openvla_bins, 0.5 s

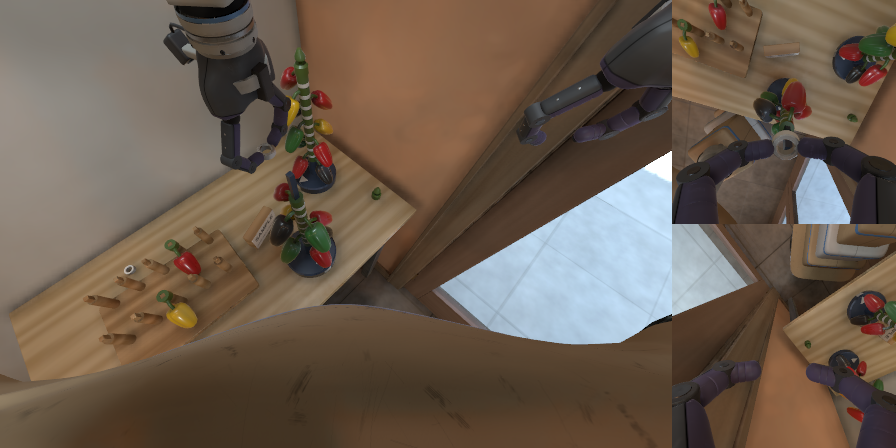R 264 -101 295, -1 31 95, -100 8 -4, 39, tips 0 -28 130, 0 27 131. L -101 -100 352, -1 45 90, 45 -80 40, 20, tips 0 20 129, 0 -16 130. Base. Camera 1436, 0 -45 -89

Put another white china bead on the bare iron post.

128 128 128 128 128 128 80 128 128 128 128 128 128 148 132 120 127 128 128 11 128 128 128 128 128 128 128 128 128
